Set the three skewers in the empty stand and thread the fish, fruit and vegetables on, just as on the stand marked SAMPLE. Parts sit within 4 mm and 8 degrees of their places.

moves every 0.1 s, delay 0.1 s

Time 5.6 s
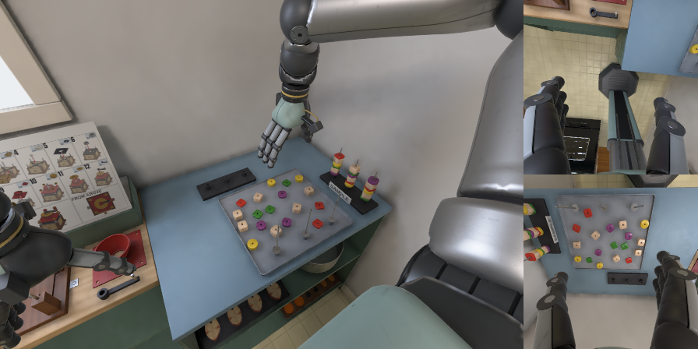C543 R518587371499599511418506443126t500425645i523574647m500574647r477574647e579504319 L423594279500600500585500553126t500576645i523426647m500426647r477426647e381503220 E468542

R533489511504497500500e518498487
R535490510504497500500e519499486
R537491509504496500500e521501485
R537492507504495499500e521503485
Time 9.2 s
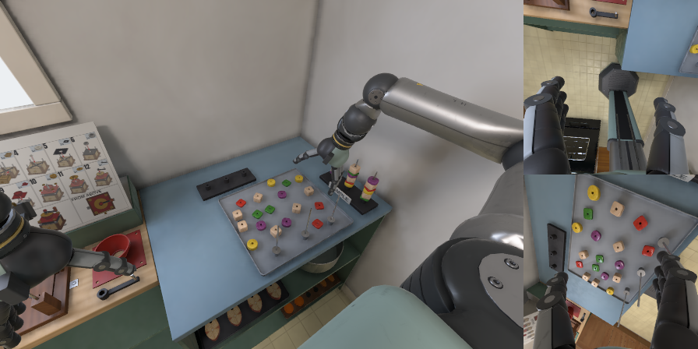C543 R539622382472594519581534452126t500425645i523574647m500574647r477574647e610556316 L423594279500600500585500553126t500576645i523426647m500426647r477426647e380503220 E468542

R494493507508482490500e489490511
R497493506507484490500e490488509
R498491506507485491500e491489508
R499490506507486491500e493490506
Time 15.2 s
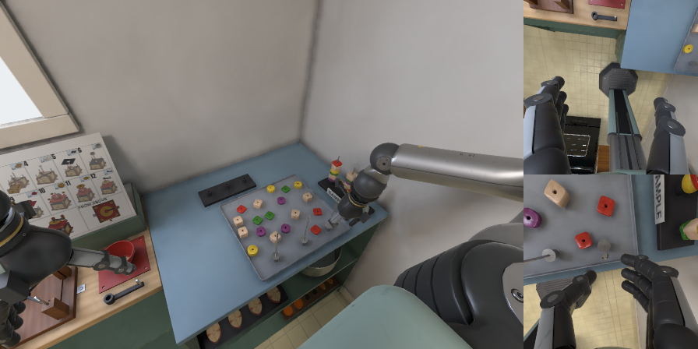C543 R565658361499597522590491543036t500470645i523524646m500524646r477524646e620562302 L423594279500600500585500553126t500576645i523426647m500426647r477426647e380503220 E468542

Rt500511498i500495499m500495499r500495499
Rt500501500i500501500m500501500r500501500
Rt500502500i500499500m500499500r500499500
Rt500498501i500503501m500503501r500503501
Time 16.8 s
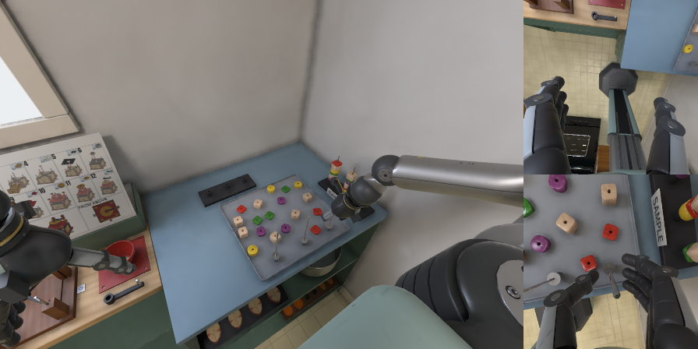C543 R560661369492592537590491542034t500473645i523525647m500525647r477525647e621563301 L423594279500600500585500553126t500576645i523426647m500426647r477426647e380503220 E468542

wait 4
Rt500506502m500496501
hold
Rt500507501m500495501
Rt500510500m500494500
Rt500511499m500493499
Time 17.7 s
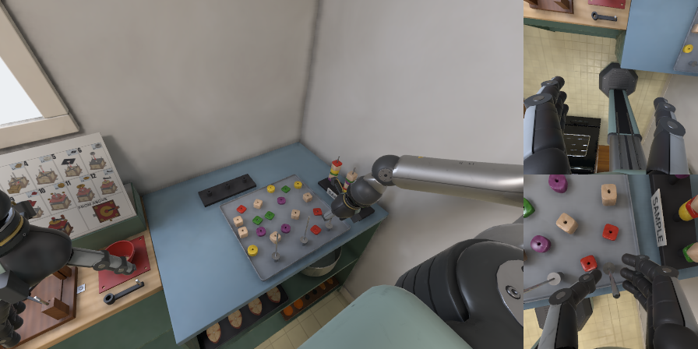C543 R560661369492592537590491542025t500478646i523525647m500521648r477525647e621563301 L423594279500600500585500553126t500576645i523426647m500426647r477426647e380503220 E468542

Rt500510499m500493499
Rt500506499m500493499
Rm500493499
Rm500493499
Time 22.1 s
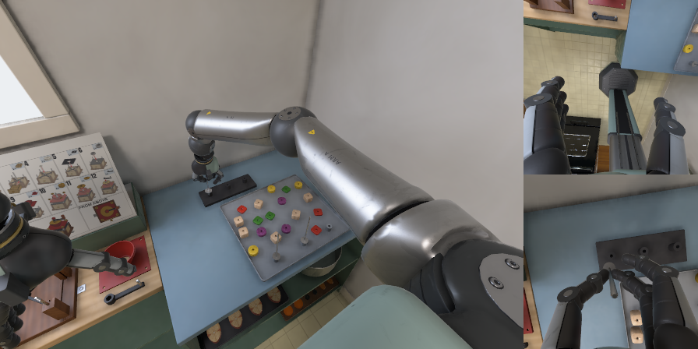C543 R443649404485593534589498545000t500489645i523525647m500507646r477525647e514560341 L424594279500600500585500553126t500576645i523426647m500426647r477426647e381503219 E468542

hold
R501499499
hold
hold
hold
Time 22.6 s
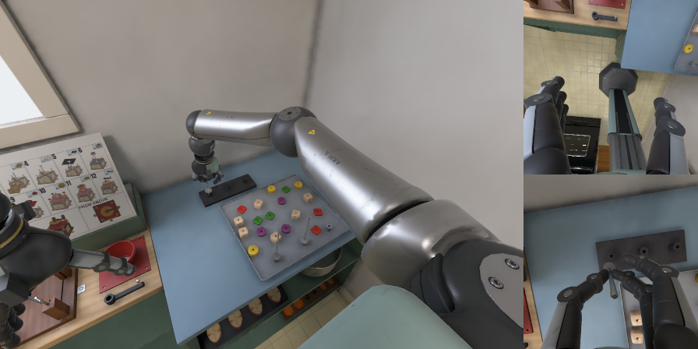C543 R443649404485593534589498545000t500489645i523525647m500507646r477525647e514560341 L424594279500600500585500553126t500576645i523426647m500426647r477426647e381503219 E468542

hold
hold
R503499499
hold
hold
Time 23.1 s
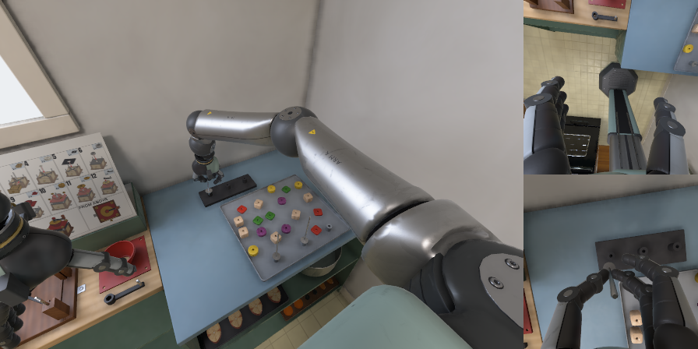C543 R443649405485593534589498545000t500489645i523525647m500507646r477525647e514560341 L424594279500600500585500553126t500576645i523426647m500426647r477426647e381503220 E468542

hold
hold
R500499500
R499499503
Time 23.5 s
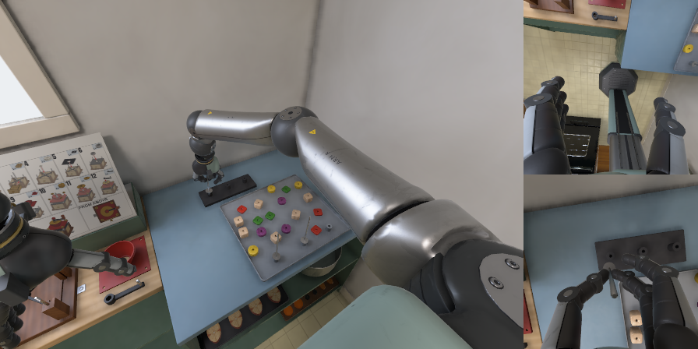C543 R443649405485593534589498545000t500489645i523525647m500507646r477525647e514560341 L424594279500600500585500553126t500576645i523426647m500426647r477426647e381503220 E468542

R498499505501500499500
R498499507501500497500
R498499508501500497500
R497499507502500498500
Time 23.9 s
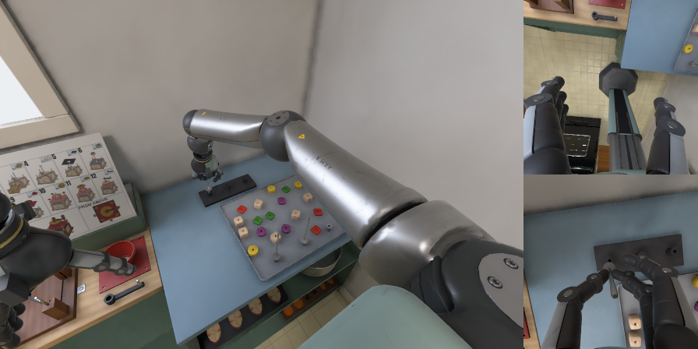C544 R442649408487593535589496545000t500489645i523525647m500507646r477525647e509561338 L424594279500600500585500553126t500576645i523426647m500426647r477426647e381503219 E468542

R498498506
R500498503501500499500
R501498501
R502500499
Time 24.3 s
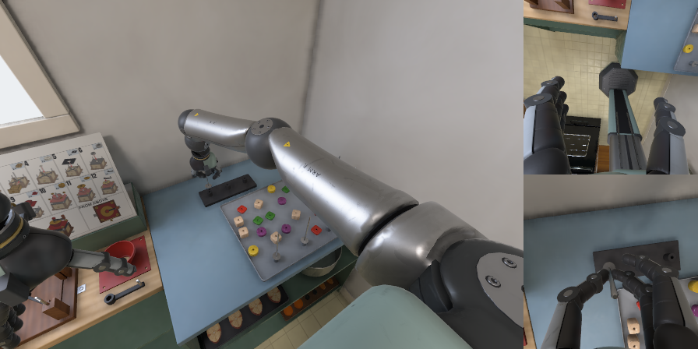C543 R440648411489593536589493545000t500489645i523525647m500507646r477525647e501563334 L424594279500600500585500553126t500576645i523426647m500426647r477426647e381503220 E468542

R503502498
R502503498
R502501498
hold
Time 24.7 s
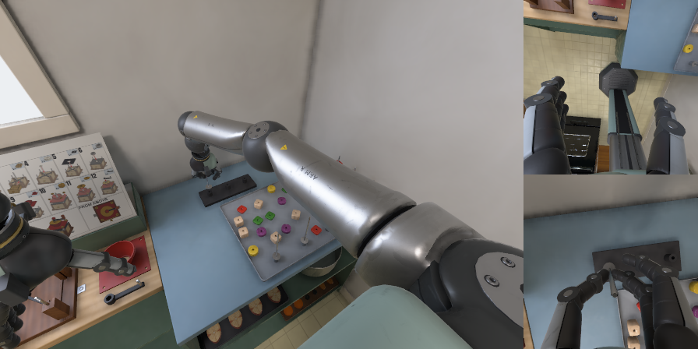C543 R441650411489592536589493545000t500489645i523525647m500507646r477525647e500564334 L424594279500600500585500553126t500576645i523426647m500426647r477426647e381503219 E468542

R502499497
hold
hold
hold
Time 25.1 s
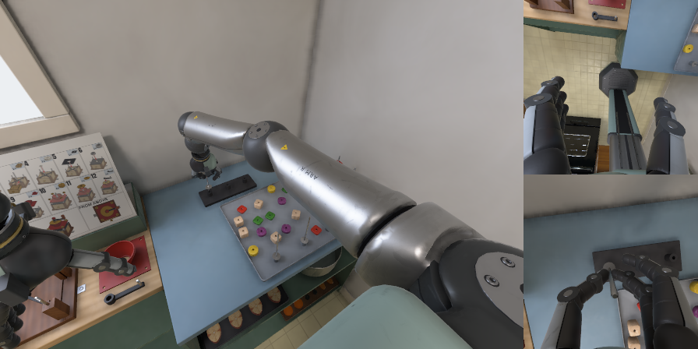C543 R441650411489592536589493545000t500489645i523525647m500507646r477525647e501564334 L424594279500600500585500553126t500576645i523426647m500426647r477426647e381503220 E468542

hold
hold
R503498497
hold
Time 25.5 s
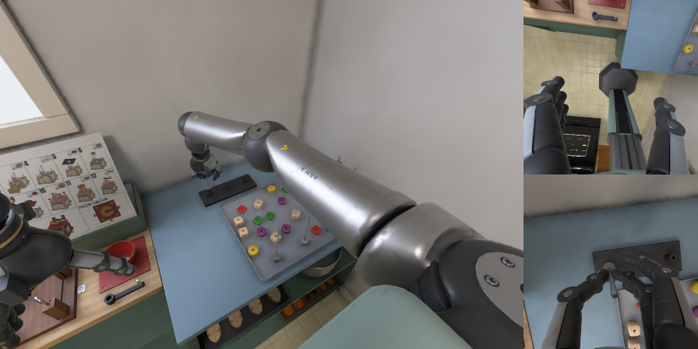C543 R441650411489592536589493545000t500489645i523525647m500507646r477525647e501564334 L424594279500600500585500553126t500576645i523426647m500426647r477426647e381503220 E468542

hold
hold
hold
R502500498
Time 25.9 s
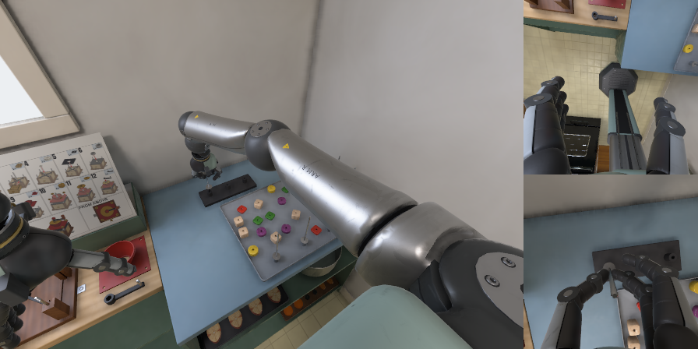C543 R441650411489592536589493545000t500489645i523525647m500507646r477525647e501564334 L424594279500600500585500553126t500576645i523426647m500426647r477426647e381503219 E468542

R502502498
R502502497
R502502497
R502502498
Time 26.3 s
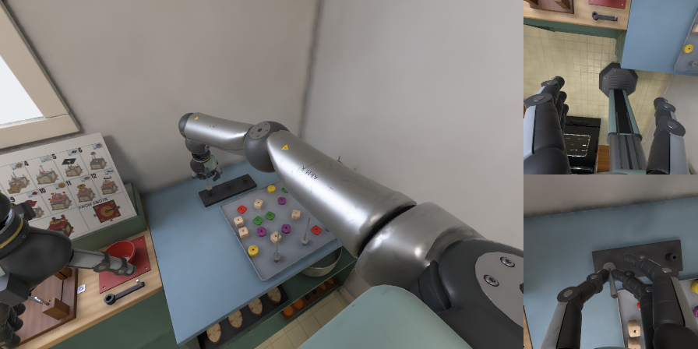C543 R441651411489592536589493545000t500489645i523525647m500507646r477525647e501565334 L424594279500600500585500553126t500576645i523426647m500426647r477426647e381503220 E468542

R502503498
R502504498
hold
hold
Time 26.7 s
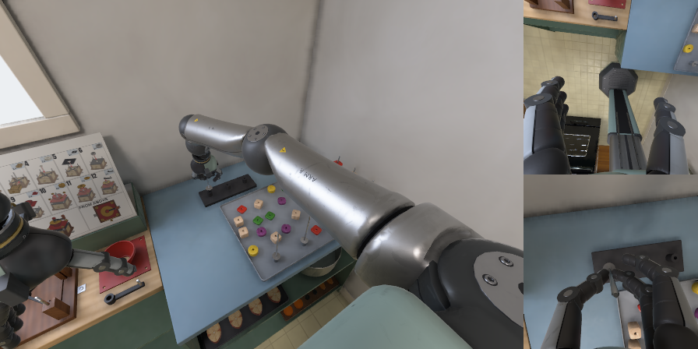C543 R441652411489592537589493545000t500490645i523525647m500508646r477525647e500566334 L424594279500600500585500553126t500576645i523426647m500426647r477426647e381503220 E468542

hold
R502496497
R503489496
R505488491
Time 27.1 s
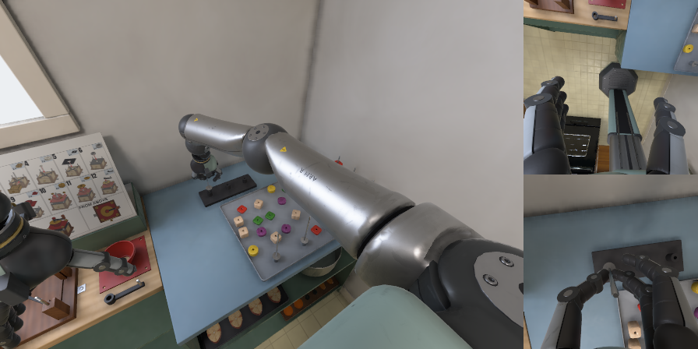C544 R441650411489592536589493545000t500490645i523525647m500508646r477525647e502564334 L424594279501600500585500553126t500576645i523426647m500426647r477426647e381503220 E468542

R507491486
R507495485
R506497488
R504499492
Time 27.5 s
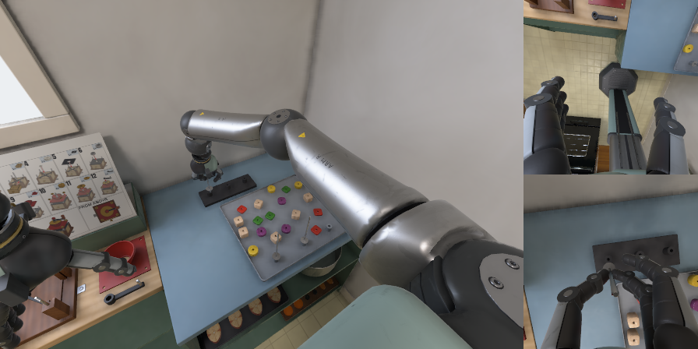C543 R443648406489592537589493545000t500490645i523525647m500508646r477525647e510560339 L424594279500600500585500553126t500576645i523426647m500426647r477426647e381503220 E468542

R502499494
hold
hold
hold
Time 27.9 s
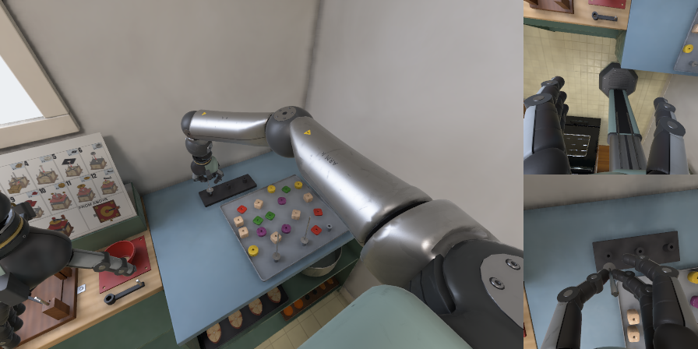C544 R443648404489592536589493545000t500490645i523525647m500508646r477525647e512560340 L424594279500600500585500553126t500576645i523426647m500426647r477426647e381503219 E468542

hold
hold
hold
hold
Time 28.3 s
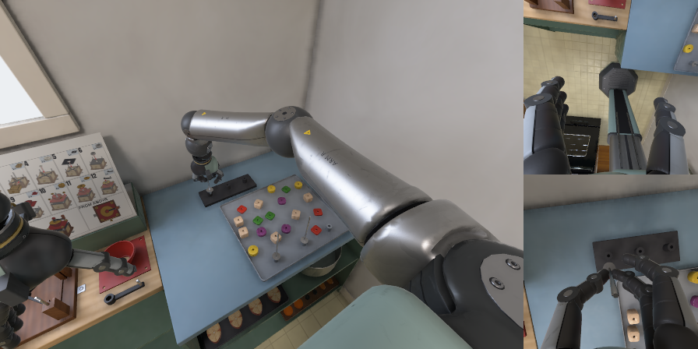C543 R443648404489593536589493545000t500490645i523525647m500508646r477525647e512560340 L424594279500600500585500553126t500576645i523426647m500426647r477426647e381503220 E468542

hold
hold
R500499499
hold
R501500499
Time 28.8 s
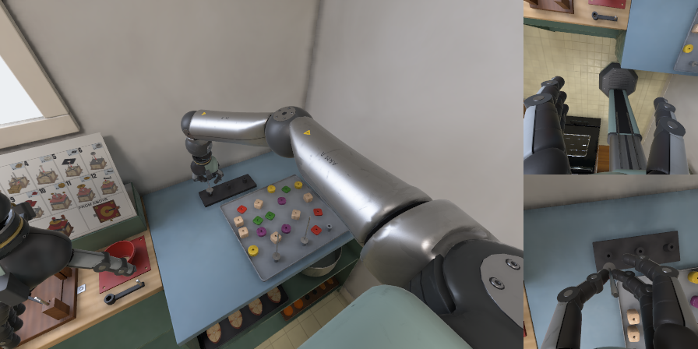C543 R443648404489593536589493545000t500490645i523525647m500508646r477525647e511560340 L424594279500600500585500553126t500576645i523426647m500426647r477426647e381503219 E468542

hold
hold
R501498500
hold
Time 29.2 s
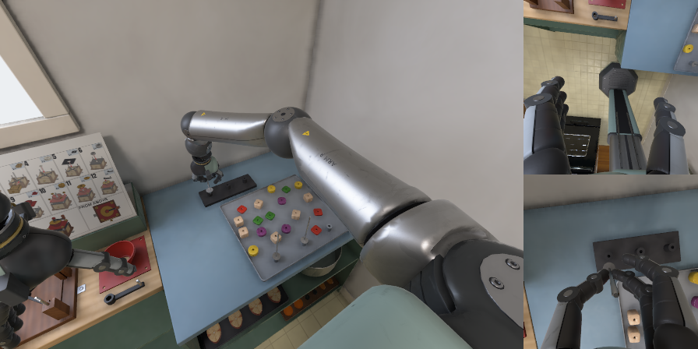C543 R443648405489593536589493545000t500490645i523525647m500508646r477525647e511560339 L424594279500600500585500553126t500576645i523426647m500426647r477426647e381503219 E468542

R500499502
R498499505
R497499507
R497499508501500500500
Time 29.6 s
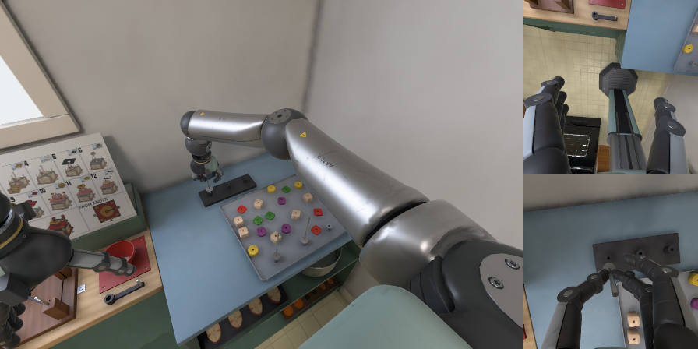C543 R442648407489593536589493545000t500490645i523525647m500508646r477525647e507561338 L424594279500600500585500553126t500576645i523426647m500426647r477426647e381503220 E468542

R498500508
R498499506
R499499503
hold
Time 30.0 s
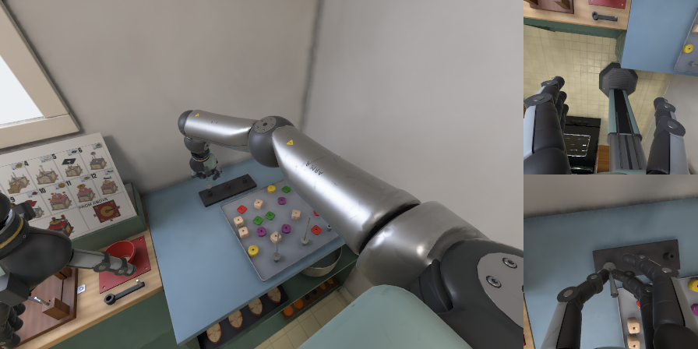C544 R441648411489592537589493545000t500490645i523525647m500508646r477525647e502563334 L424594279500600500585500553126t500576645i523426647m500426647r477426647e381503220 E468542

R502501498
R502502498
R502502498
R502501498
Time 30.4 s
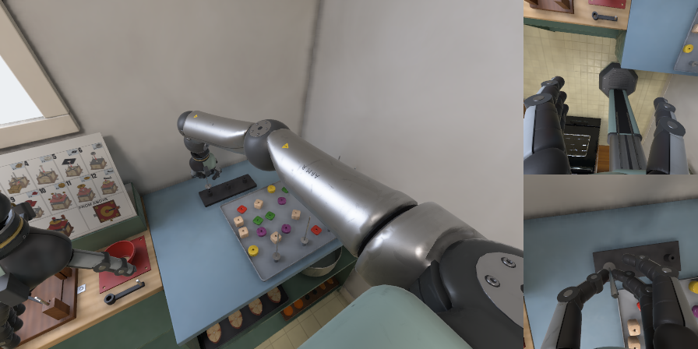C543 R440649411489592537589493545000t500490645i523525647m500508646r477525647e501564334 L424594279500600500585500553126t500576645i523426647m500426647r477426647e381503220 E468542

hold
hold
hold
hold
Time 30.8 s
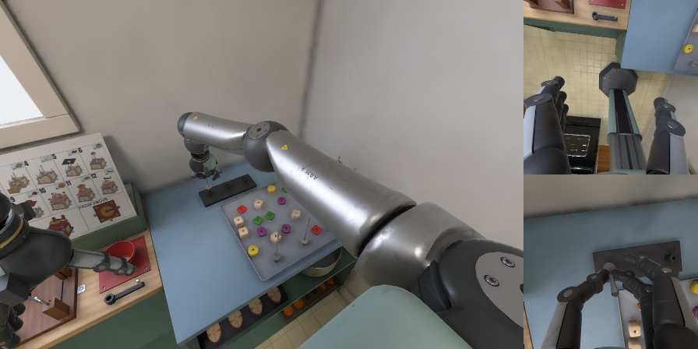C543 R440650411489592537589493545000t500490645i523525647m500508646r477525647e501564334 L424594279500600500585500553126t500576645i523426647m500426647r477426647e381503219 E468542

hold
R503498497
hold
hold
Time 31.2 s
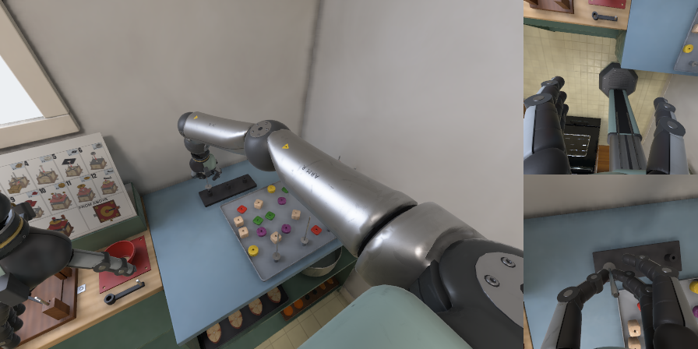C543 R441650411489592537589493545000t500490645i523525647m500508646r477525647e501564334 L424594279500600500585500553126t500576645i523426647m500426647r477426647e381503220 E468542

hold
R502499498
R502500498
R502501498
R502502498
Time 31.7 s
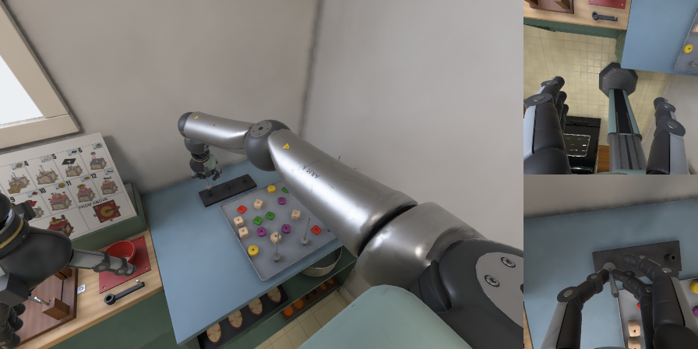C543 R441650411489592537589493545000t500490645i523525647m500508646r477525647e501564334 L424594279500600500585500553126t500576645i523426647m500426647r477426647e381503220 E468542

R502502497
R502503497
R502503498
R502503498
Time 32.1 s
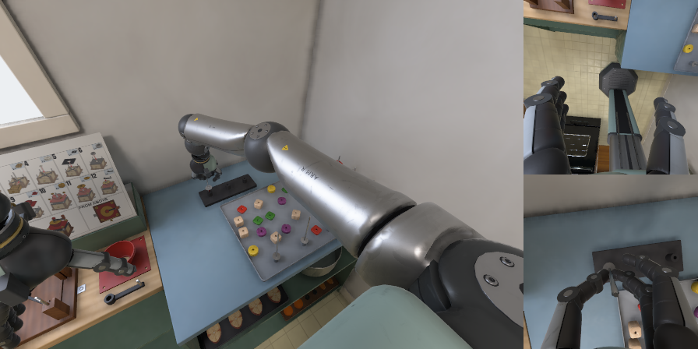C543 R441651411489592537589493545000t500490645i523525647m500508646r477525647e501565334 L424594279500600500585500553126t500576645i523426647m500426647r477426647e381503220 E468542

R502502497
hold
hold
hold
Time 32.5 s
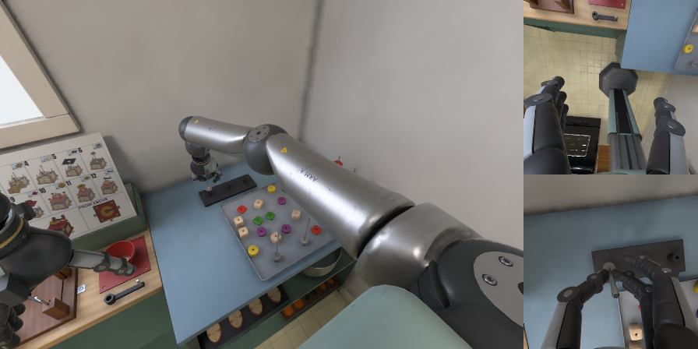C543 R441653411489592537589493545000t500490645i523525647m500508646r477525647e501566334 L424594279500600500585500553126t500576645i523426647m500426647r477426647e381503219 E468542

R502503498
R502508498
R502509498
R502506498
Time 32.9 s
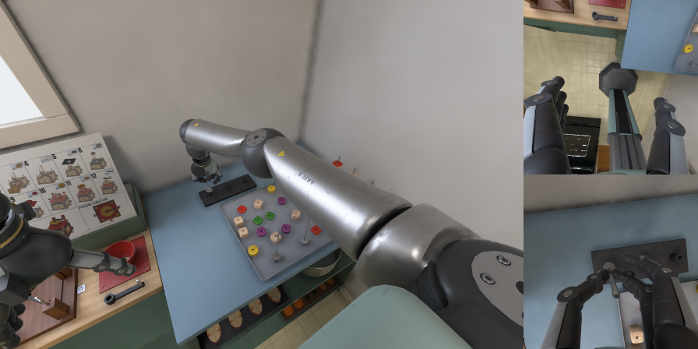C543 R440656411489592537589493545000t500490645i523525647m500508646r477525647e499568332 L424594279500600500585500553126t500576645i523426647m500426647r477426647e381503220 E468542

R503503497
hold
hold
hold
